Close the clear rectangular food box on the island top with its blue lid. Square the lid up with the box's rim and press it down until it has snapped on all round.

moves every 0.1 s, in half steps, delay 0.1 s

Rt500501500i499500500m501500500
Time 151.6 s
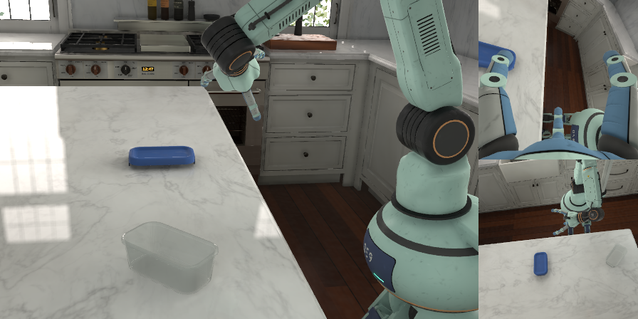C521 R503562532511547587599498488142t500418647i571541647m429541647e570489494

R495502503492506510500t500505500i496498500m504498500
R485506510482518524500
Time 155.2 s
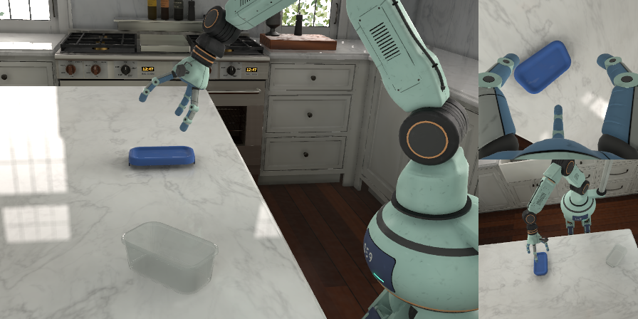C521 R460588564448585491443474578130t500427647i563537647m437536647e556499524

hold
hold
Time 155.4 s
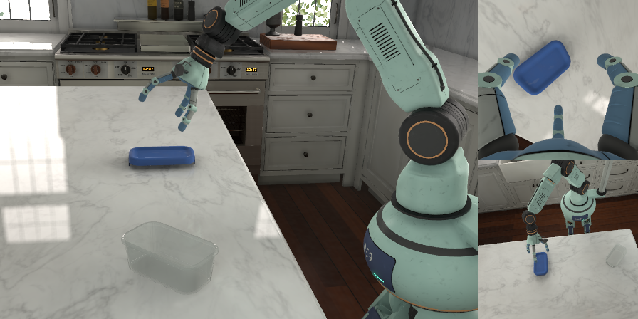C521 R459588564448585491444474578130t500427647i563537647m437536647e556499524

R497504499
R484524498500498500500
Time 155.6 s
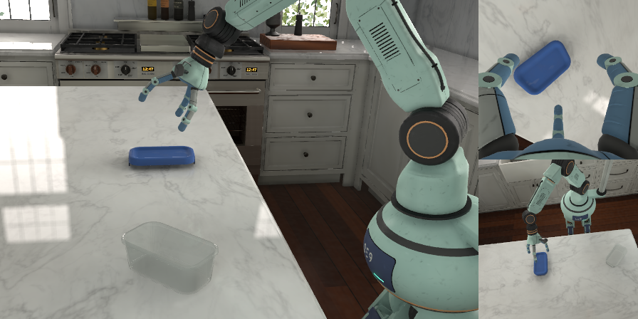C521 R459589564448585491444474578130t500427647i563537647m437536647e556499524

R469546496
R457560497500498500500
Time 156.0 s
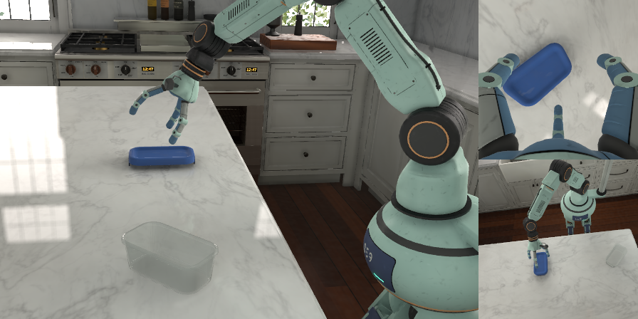C521 R451601564449585490442474578130t500427647i563537647m437536647e547506527

R478560500
R490552499
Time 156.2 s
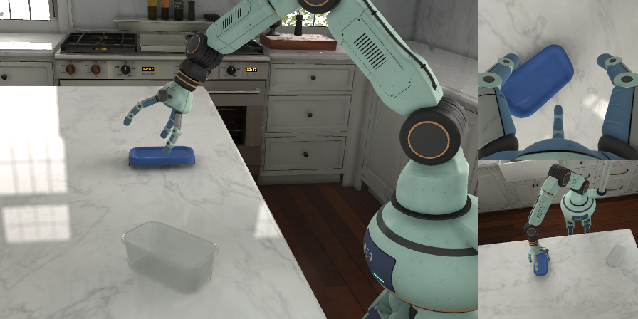C521 R449607564449586490442475577130t500427647i563537647m437536647e544510529

R497538499
R500520500
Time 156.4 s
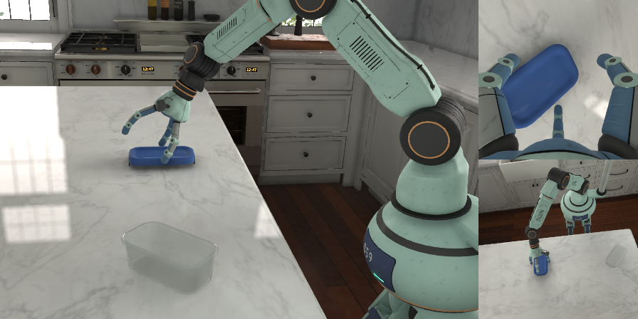C521 R448612564449585490442474577130t500427647i563537647m437536647e542512530

hold
hold
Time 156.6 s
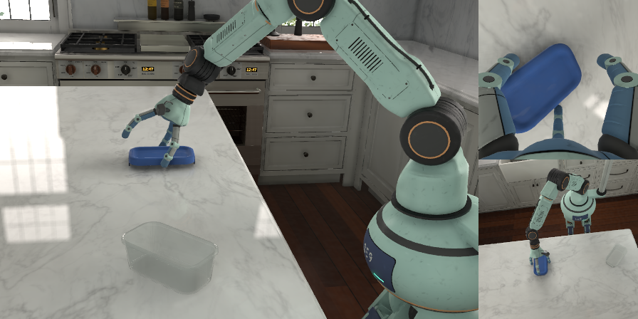C521 R448613564449585490442474577130t500427647i563537647m437536647e542513530

hold
Rt500513500i490494500m510494500
hold
Ri490494500m510494500
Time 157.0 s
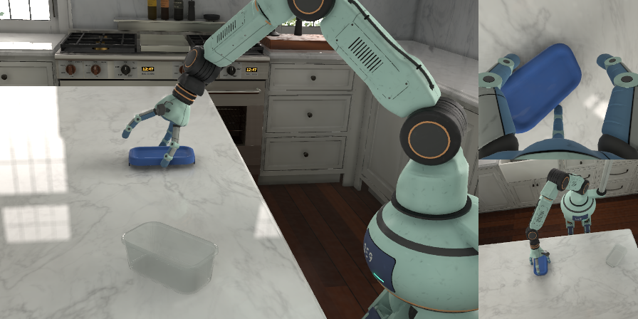C521 R448613564449585490442474577117t500434647i558534647m442533647e542513530

Rt500499500i490494500m499500500
Rt500492500i490494500
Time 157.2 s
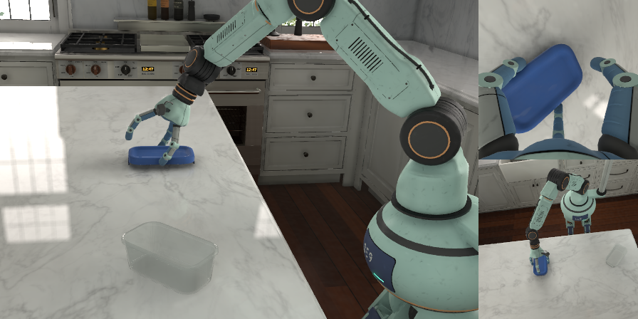C521 R448613564449585490442474577109t500437647i552530647m445533646e542513530

Ri490494500
Ri490494500
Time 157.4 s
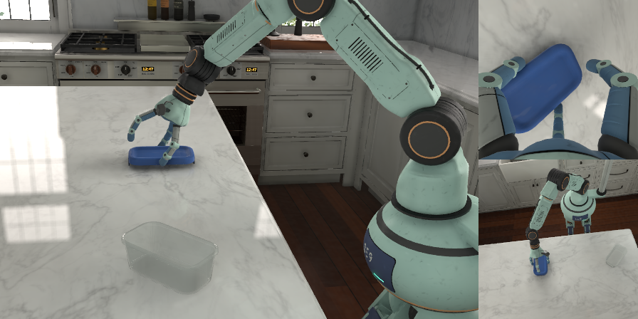C521 R448613564449585490442474577108t500432647i546526647m443533647e542513530

Rt500507500i498499500m504498501
Rt500515500i493496499m512493501
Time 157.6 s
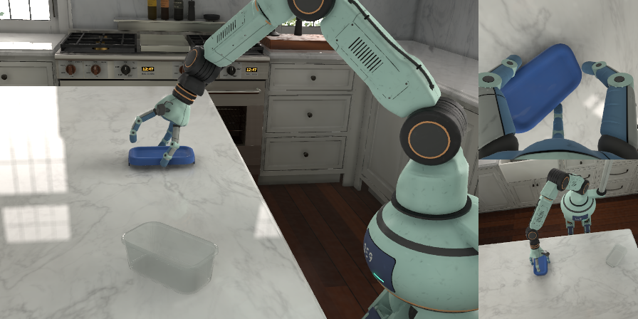C521 R448613564449585490442474577105t500430647i540523647m443533647e542513530

Rt500514500i496498500m509495500
Rt500504500m502498500
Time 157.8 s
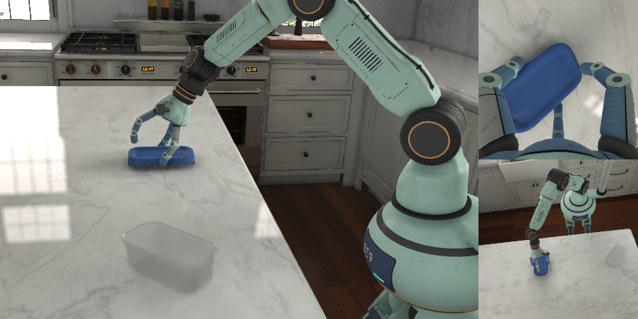C521 R448613564449585490442474577097t500437647i538522646m447533647e542513530

Rt500508500i492495498m508491500
Rt500513500i486492496m516486500
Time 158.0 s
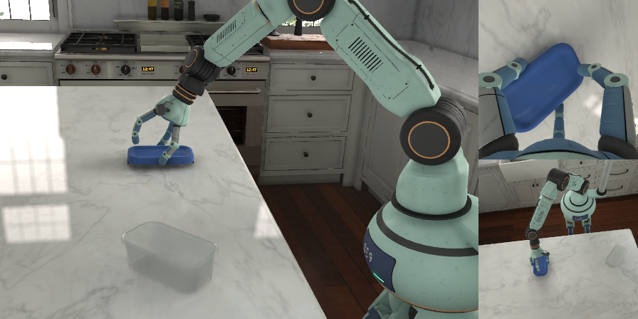C521 R448613564449585490442474577095t500438647i536521646m446534647e542513530

Rt500514500i487492496m518485500
R499480498t500519499i487493497m521482499
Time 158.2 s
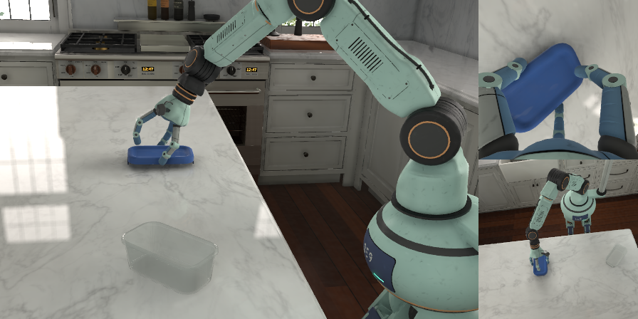C521 R448613564449585490442474577087t500439647i527516644m448534647e542513530

R501446497i493496498
R505418485501502502500i496498499m516480498
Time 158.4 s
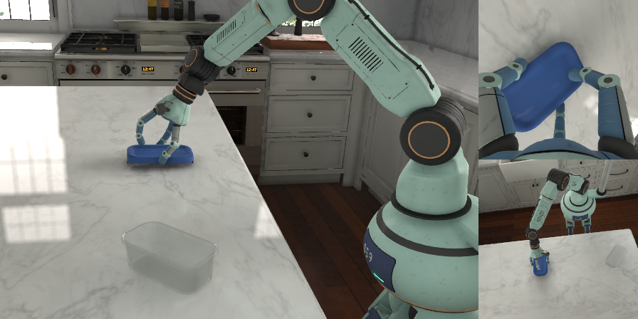C521 R448610564449585490442474577080t500440646i520512642m450536647e543510529

R510404465502506499500i499499500m515478498
R515406442502510499500
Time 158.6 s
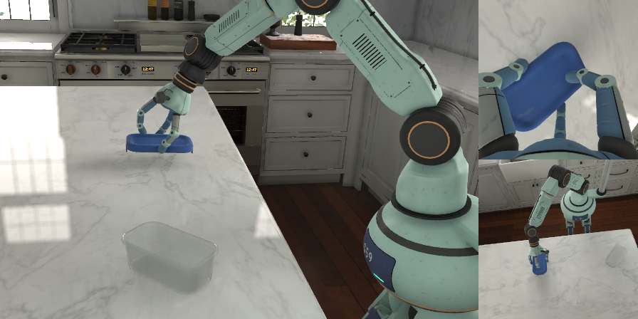C521 R449600561448585491443473578078t500441646i519511642m451536646e548505525

R518414429502514499500
R524432415502516499500
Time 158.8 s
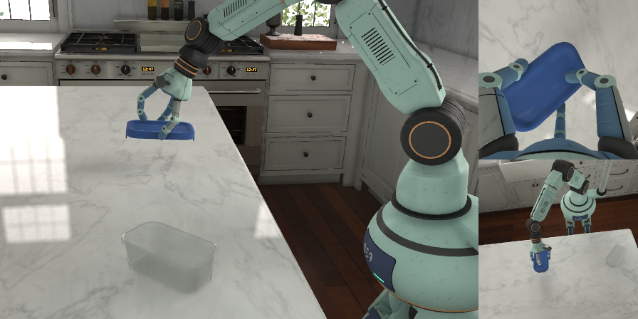C521 R450590554448585494447473580078t500441646i518510642m450536646e554499518

R526454402503518498500t500518499m515477499
R528476396504520499500
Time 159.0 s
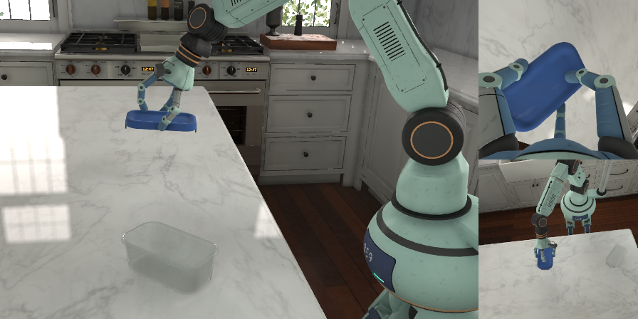C521 R453583545448585498452472583078t500441646i518510642m450536646e560494512

R527492399503520501500
R526500404502518499500
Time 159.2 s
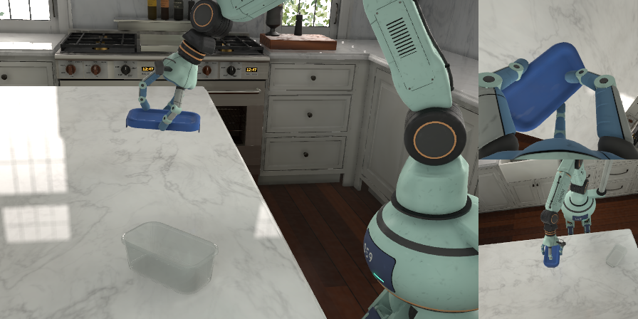C521 R456581533448585504459471586078t500441646i518510642m450536646e565491506

R523502411501516497500
R521502415502516499500m515476499
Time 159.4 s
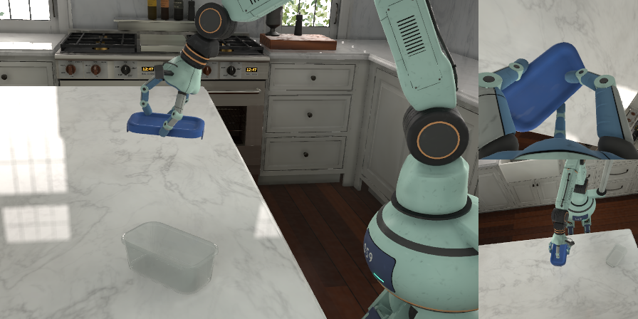C521 R458581523449585508464470588078t500441646i518510642m450536646e568490503

R524504415502516499500
R524504415502518499500
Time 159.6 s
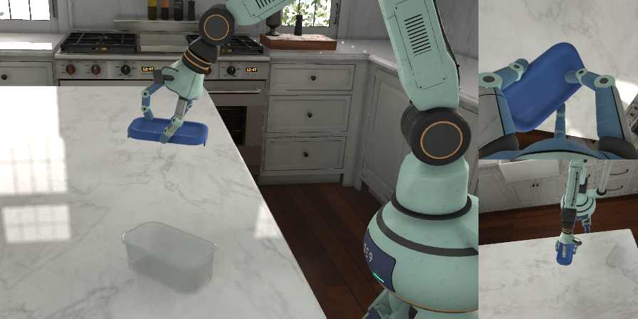C521 R460581514449585512469469590078t500441646i518510642m450536646e570489500

R524504415502518499500
R524504405503518498500
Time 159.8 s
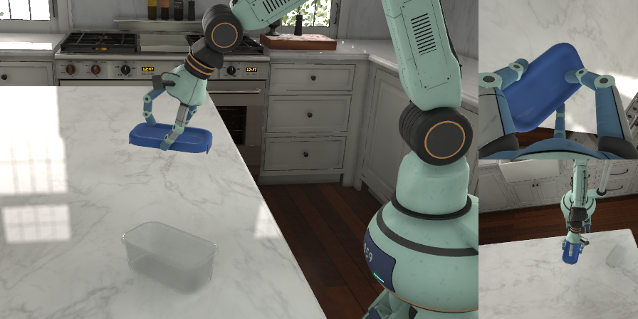C521 R463582505451585516475468592079t500441646i518510642m449535646e571488497

R529504395503520498500m515475498
R530504389503522501500
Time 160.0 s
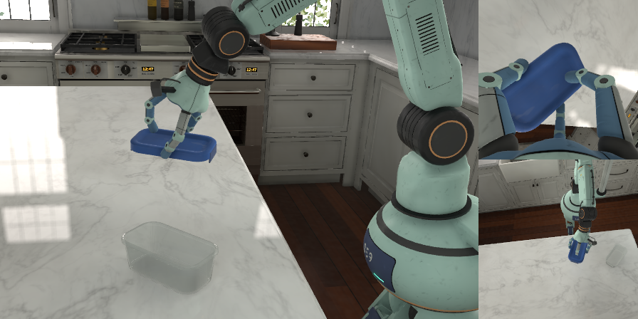C521 R465582494452585521482467593079t500441646i518510642m449535646e571489494

R529504388503522501500
R529504388502522499500
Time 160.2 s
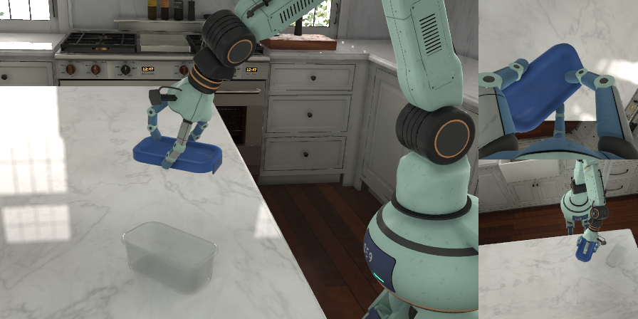C521 R469583482454585526490466593079t500441646i518510642m447534646e569490490

R529504388502522499500
R526504394502520499500
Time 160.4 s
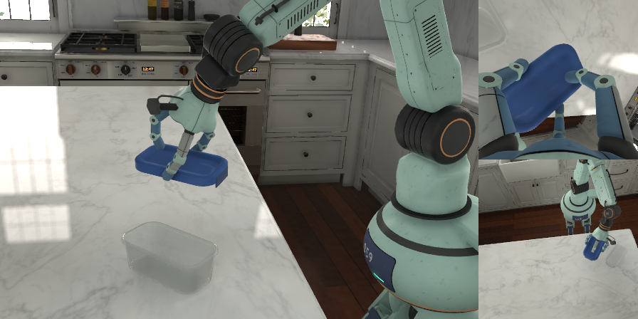C521 R472583469457585531497465594079t500441646i518510642m447534646e567492485

R524504405503518498500
R520504425502516499500
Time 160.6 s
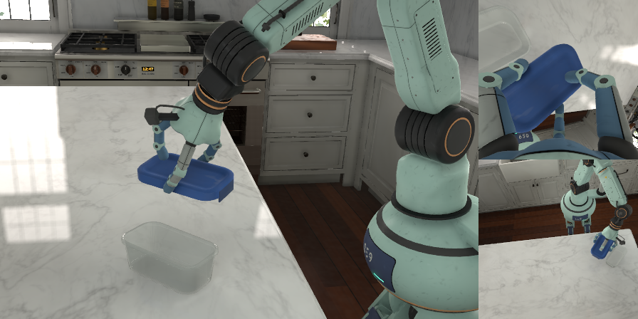C521 R474583458459584535504464593079t500441646i518510642m447534646e564494479

R515504442500512500500
R510502465500506500500
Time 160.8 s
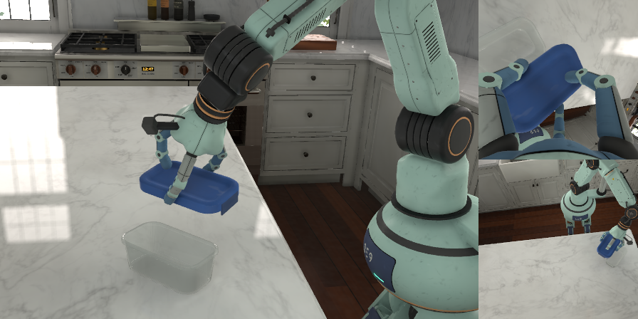C521 R476584450461584538510463592079t500441646i518510642m447534646e563496475

R505500485
R501500497
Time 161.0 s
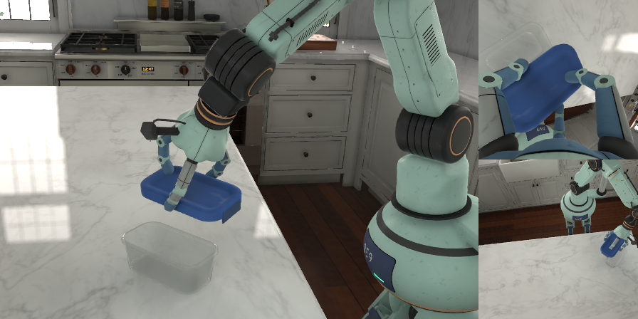C521 R477584447462584539511463592079t500441646i518510642m447534646e562497474

hold
hold
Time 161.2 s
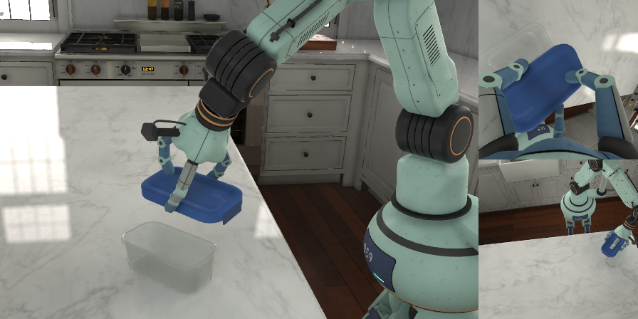C521 R477584447462584538511463592079t500441646i518510642m447534646e562497474

hold
R483512478501500502500
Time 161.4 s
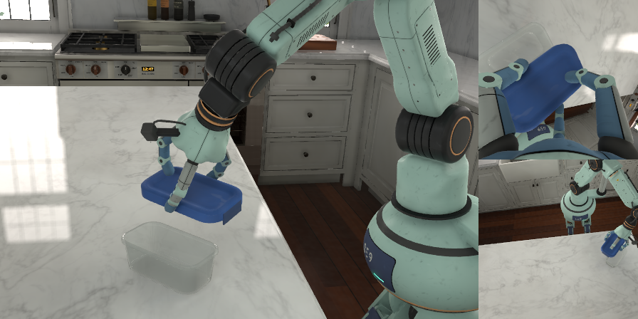C521 R477584447462584538511463592079t500441646i518510642m447534646e562497474

R469526456504500502500
R464536449504498502500
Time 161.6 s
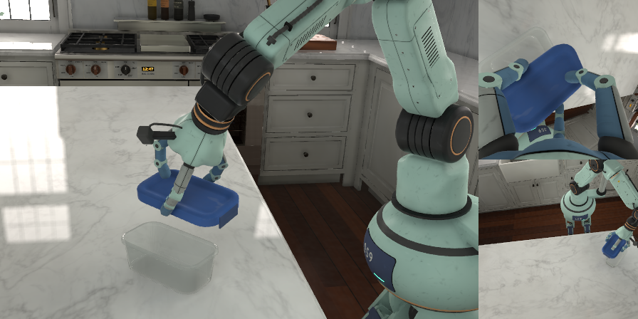C521 R474586442462584539512462592079t500441646i518510642m447534646e558501470

R469538456502498503500
R482538473
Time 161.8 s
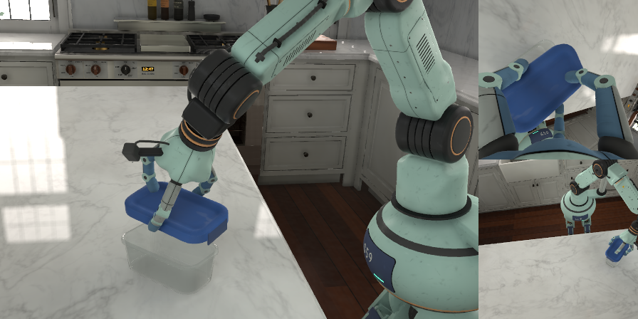C521 R470591437461583540512461591079t500441646i518510642m447534646e555505465

R495536492
R500528500
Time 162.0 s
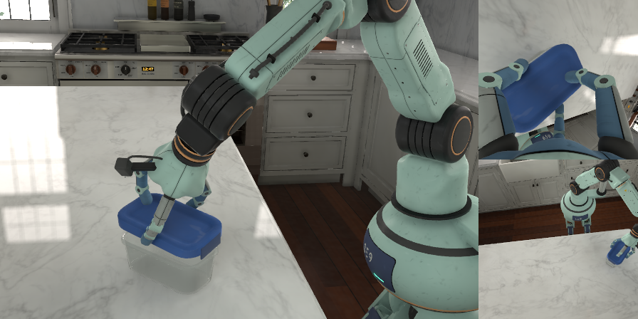C521 R469595436460583540512461591079t500441646i518510642m447534646e553507464

R501522502
R498514501
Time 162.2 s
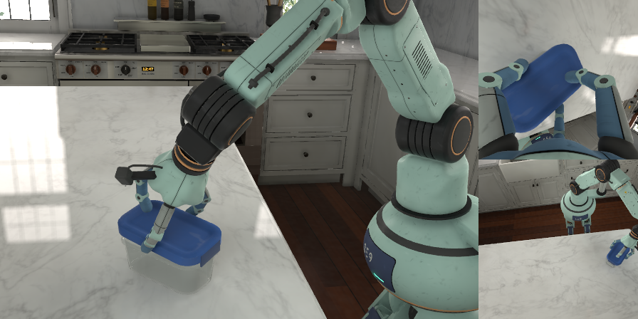C521 R469597436460583540512461592079t500441646i518510642m447534646e553508463

R497508502501500502500
R495502503
